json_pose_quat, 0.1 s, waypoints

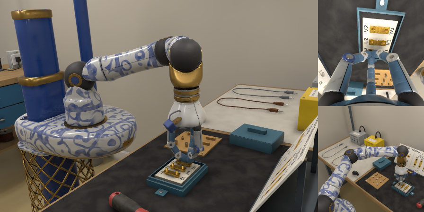R 567 -127 50, 0 0 -100, -91 42 0, 0, tips 0 -6 145, 7 3 145, -6 4 145. Base. Camera 900 -715 402, -55 78 -31, 83 56 -5
{"arm": {"position": [0.567, -0.127, 0.050], "rotation": [0.001, -0.538, 0.843, -0.002], "gripper": 0.000, "thumb": [0.000, -0.006, 0.145], "index": [0.007, 0.003, 0.145], "middle": [-0.006, 0.004, 0.145]}, "base": [0.000, 0.000, 0.000]}

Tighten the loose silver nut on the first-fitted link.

{"arm": {"position": [0.567, -0.127, 0.049], "rotation": [-0.001, -0.574, 0.819, -0.002], "gripper": 0.004, "thumb": [0.000, -0.013, 0.146], "index": [0.010, 0.006, 0.146], "middle": [-0.011, 0.006, 0.146]}, "base": [-0.001, 0.000, 0.000]}
